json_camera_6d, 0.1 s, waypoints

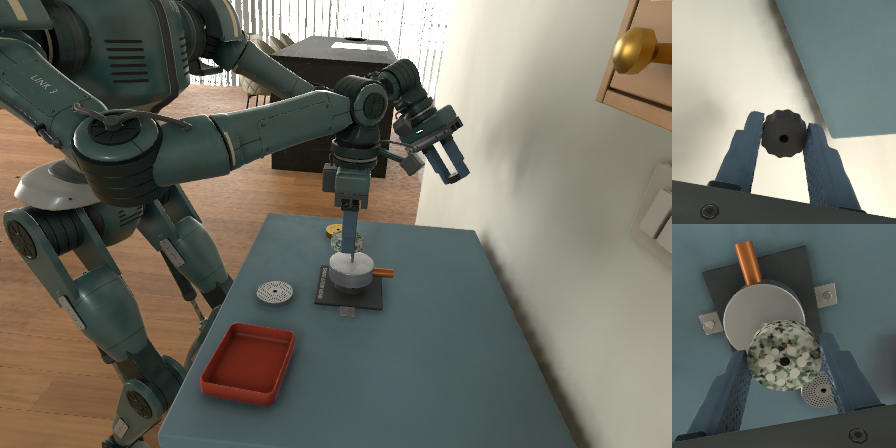R 21 19 662, -5 89 44, -8 44 -90, 50. L 229 -97 809, 54 83 13, -53 22 82, 31. Base. Camera 431, 6 -89 -46
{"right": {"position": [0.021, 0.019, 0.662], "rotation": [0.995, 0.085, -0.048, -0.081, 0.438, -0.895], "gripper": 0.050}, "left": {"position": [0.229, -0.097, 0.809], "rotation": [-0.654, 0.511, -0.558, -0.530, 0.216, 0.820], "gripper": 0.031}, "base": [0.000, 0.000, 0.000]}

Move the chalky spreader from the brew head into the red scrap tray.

{"right": {"position": [-0.029, 0.049, 0.599], "rotation": [0.996, 0.079, -0.037, -0.068, 0.439, -0.896], "gripper": 0.041}, "left": {"position": [0.229, -0.096, 0.809], "rotation": [-0.647, 0.514, -0.563, -0.537, 0.218, 0.815], "gripper": 0.026}, "base": [0.000, 0.000, 0.000]}
